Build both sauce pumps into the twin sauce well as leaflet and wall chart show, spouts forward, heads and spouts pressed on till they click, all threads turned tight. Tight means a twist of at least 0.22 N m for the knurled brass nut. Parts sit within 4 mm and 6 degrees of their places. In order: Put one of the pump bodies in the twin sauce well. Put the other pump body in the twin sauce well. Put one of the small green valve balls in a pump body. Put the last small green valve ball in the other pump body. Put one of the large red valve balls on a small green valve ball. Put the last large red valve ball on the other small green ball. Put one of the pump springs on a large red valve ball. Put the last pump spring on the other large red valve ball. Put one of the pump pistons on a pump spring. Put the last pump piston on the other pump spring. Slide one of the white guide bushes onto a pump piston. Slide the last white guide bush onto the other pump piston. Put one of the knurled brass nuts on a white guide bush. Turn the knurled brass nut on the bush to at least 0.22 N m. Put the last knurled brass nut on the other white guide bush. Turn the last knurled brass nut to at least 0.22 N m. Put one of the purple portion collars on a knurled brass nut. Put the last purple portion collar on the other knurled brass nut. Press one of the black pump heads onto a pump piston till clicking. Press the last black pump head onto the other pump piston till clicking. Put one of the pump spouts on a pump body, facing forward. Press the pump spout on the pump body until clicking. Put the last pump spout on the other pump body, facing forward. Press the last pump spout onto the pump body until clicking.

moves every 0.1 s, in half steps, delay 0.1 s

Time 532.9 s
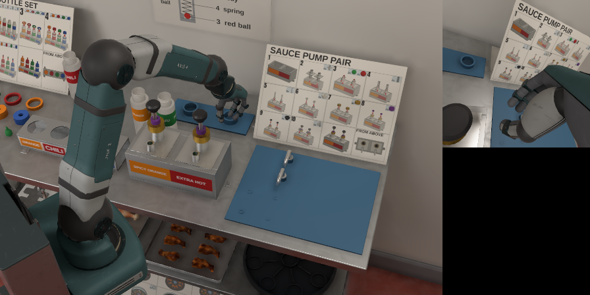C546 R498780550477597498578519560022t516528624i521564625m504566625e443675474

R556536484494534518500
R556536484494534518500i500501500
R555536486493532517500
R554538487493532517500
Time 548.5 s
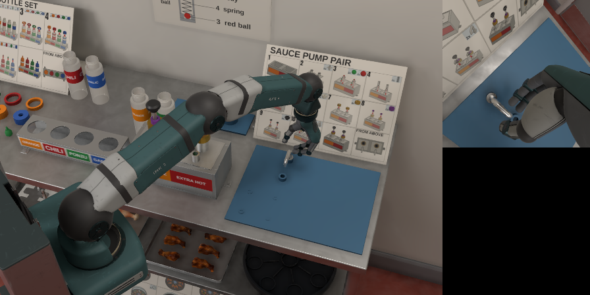C546 R543815558442579517576561476026t515526624i521567625m504567625e484728498

hold
R499500502
hold
R500504500
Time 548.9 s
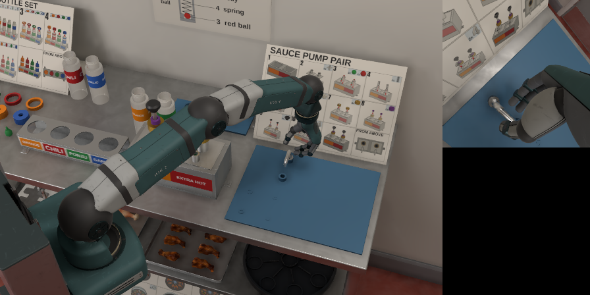C546 R544817559442580517576560477026t515526624i521567625m504567625e485733499

R500520500
R500538500
R496540502
R494532503t500505500i500495500m500495500
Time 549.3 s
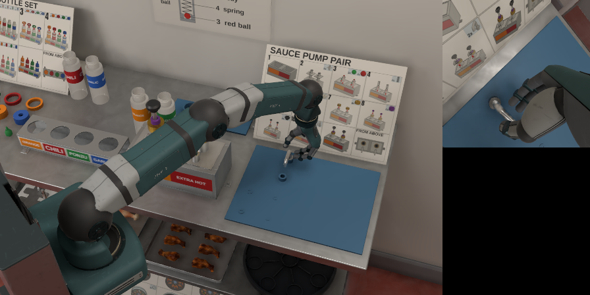C546 R544822559442580517576560477026t515526624i521567625m504567625e485735499

R492520502500498500500
R492514502
Rt500504500i500495500m500495500
Rt500504500i500495500m500495500
